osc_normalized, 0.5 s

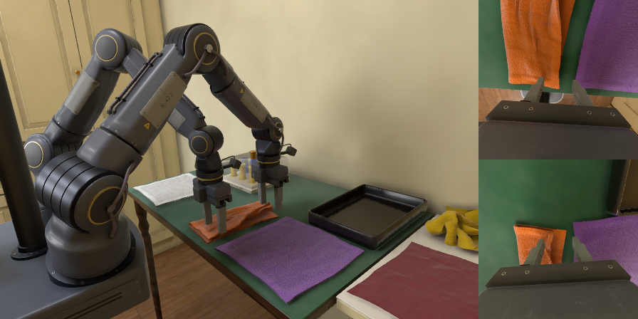R 545 -145 46, 0 0 -100, -1 -100 0, 56. L 353 -136 47, 1 0 -100, 0 -100 0, 56. Base. Camera -9 -745 412, 58 77 -27, 79 -61 -7

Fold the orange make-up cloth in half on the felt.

[-0.016, 0.198, 0.072, -0.072, 0.015, -0.198, 0.24, 0.018, 0.248, 0.073, 0.000, 0.000, 0.000, 0.10, 0.000, 0.000, 0.000]
